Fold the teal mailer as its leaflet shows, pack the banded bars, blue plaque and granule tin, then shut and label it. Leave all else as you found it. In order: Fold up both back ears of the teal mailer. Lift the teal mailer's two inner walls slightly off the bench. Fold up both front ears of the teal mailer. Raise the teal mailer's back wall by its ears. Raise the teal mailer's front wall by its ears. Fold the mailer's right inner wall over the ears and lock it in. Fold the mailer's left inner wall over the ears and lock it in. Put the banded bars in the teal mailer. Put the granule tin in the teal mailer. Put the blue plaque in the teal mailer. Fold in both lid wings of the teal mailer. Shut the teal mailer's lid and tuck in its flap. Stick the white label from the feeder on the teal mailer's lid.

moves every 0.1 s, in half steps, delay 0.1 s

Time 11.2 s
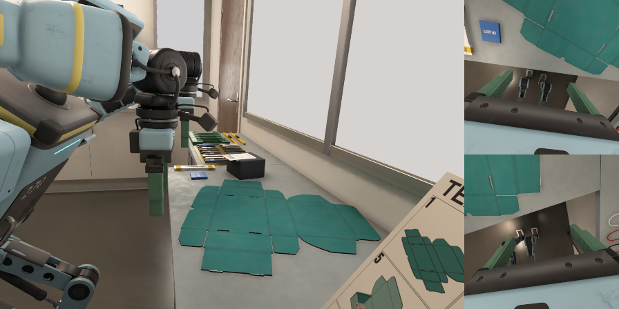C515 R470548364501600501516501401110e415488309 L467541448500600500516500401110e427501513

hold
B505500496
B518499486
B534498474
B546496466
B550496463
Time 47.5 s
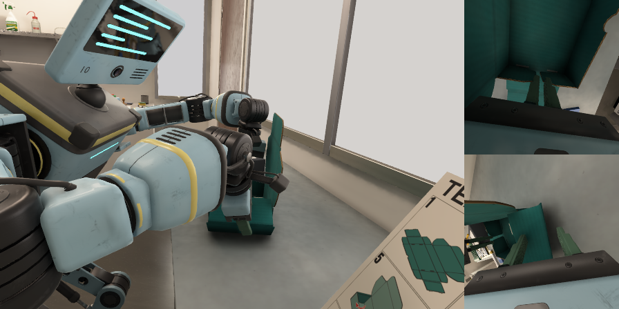C515 R512568392525582552497554416054e455533304 L509571456488599500401488505010e469523517

R504504543467500501500e551458564 Le498502501
R504502527460500501500e546458566
R503502523460500501500e542456571
R502508519460500501495
R504510515460500501500
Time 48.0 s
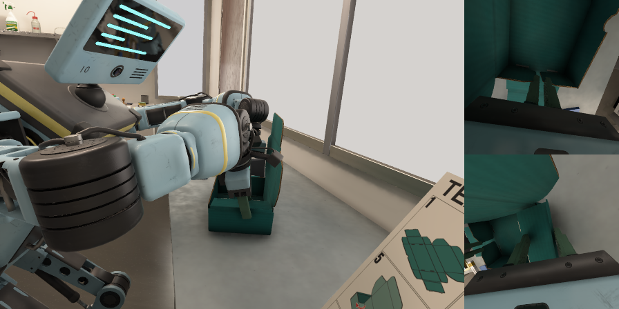C515 R512568402524594524497525403046e467522322 L509571456488599500401488505010e469521517

R503514507464502493494
R503520500472502481500
R502524493482502471491
R502522490490500465500
R502520490497498464490e492498483
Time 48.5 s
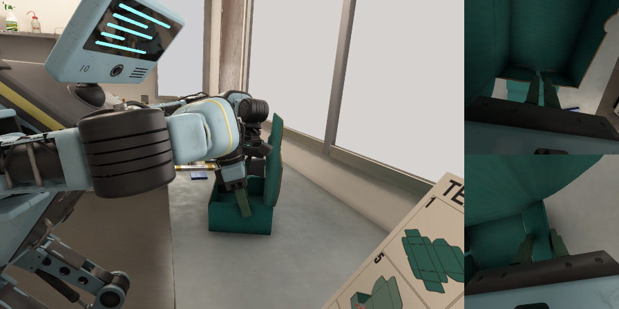C515 R512572403539592498496500400032e470518330 L509571456488599500401488505010e469521517

R502518490500500464500e493500485
R501518492500500464491e497508490
R503518487498500466500e498512488
R501518489498500476490e500512490
R502518490500500490492
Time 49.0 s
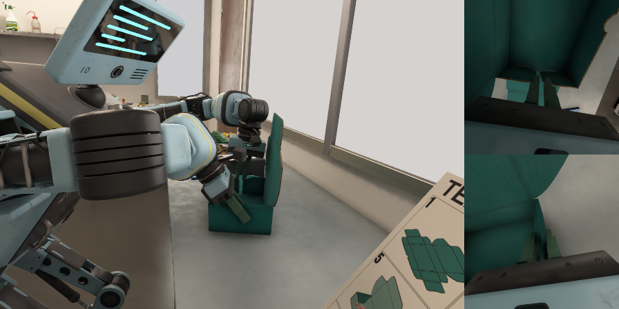C515 R512575401567574498497500400015e469519327 L509571456489599500401489505010e469522517

R502516493
R502516493498500504495
R502520493
R502530496
R502540496
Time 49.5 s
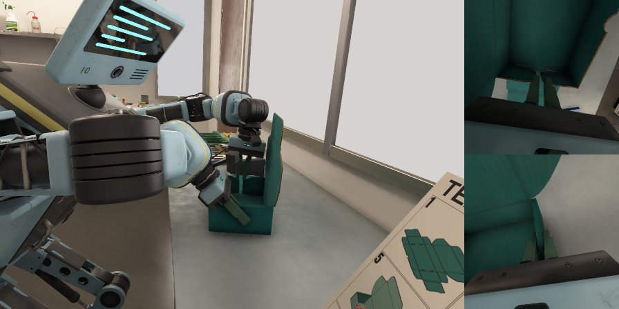C515 R512576400570572498497500400010e469520326 L509571456489599500401489505010e469522517

R502546496
R502548496 L498502501501500494514
L500472503499498480500
L500454513498482476500
L502456532495458484490
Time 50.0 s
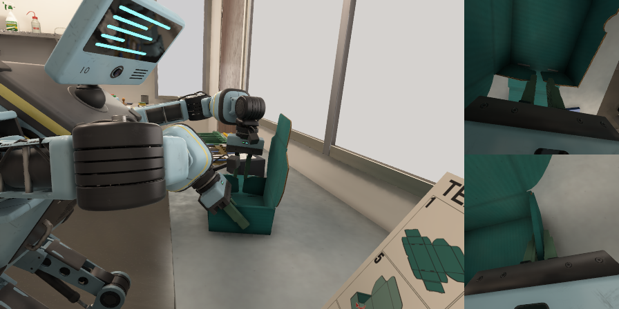C515 R512579400567574498496500400010e469521326 L509567456498600500400498503024e466519522

R505536496499500496504 L502470544492440496500e471486549
L502486550489434506500e474492544
L506494549489434509500e476498540
R506534495498500494500 L512498550490432510500
R506522495 L519500549495432509500
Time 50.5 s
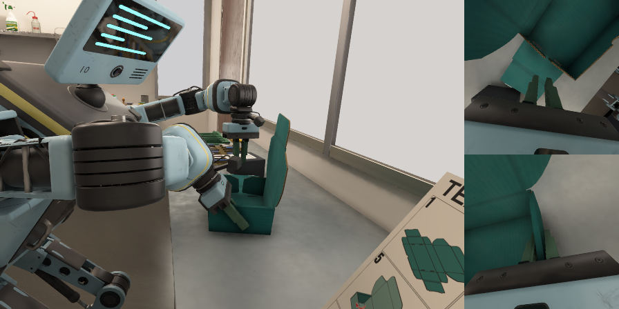C515 R512579400566575498497501400014e469521326 L509560469501600492414497448014e459517533

R506504495 L526502548499432508500
R506494495e498492501 L535502549501432507500
R507494497 L536502548502432506500e494492505
L537502550502432506500e496490501
L539502551504434505500
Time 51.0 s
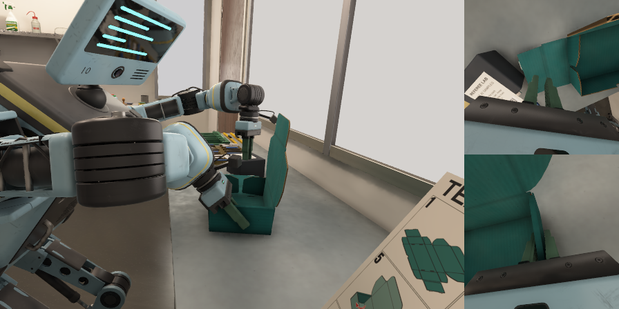C515 R512578400567574497496500400014e469520326 L517561482500600492463492407014e457516536

L540508553507446505500
L541510551510468502500
L531512539510486500500
L515508519
hold
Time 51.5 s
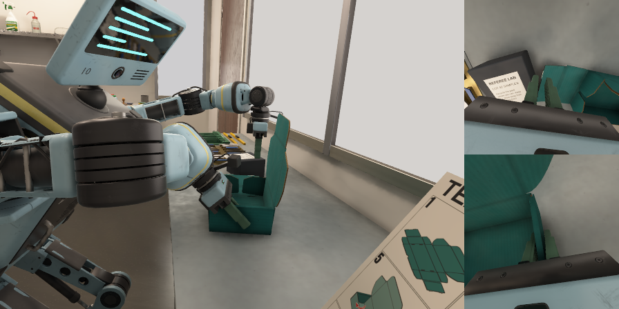C515 R513578400568573497496500400014e469520326 L526563494500600498497498400014e459517534

hold
hold
R500508500 L505522503503500500486
R502512499 L511546507
L509568505503498500500
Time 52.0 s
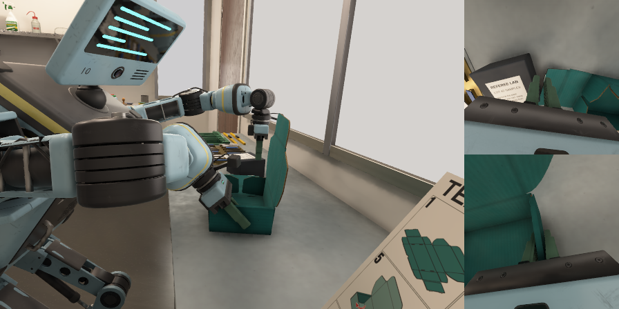C515 R513578400568573498496500400014e469520326 L527567495500600499497499400000e460519533

L507576505e504526505
L504570502
L502552499497500500500
L501532492484500500500
L502510486472500500500
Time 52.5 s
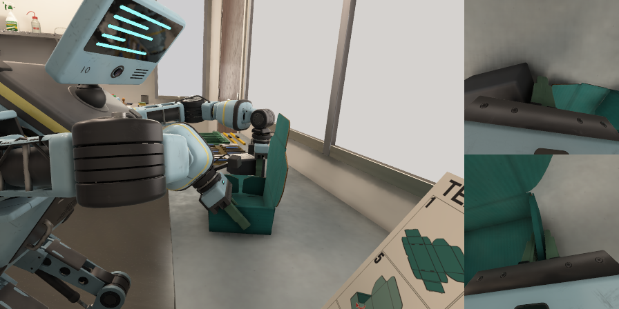C515 R512578400567574498497500400014e469520326 L528583495500600495498495400000e460526535

L502498486468500502500
L500490490472500500500
L498484491472500497500
L494474492472500497500
L488470489472498494500
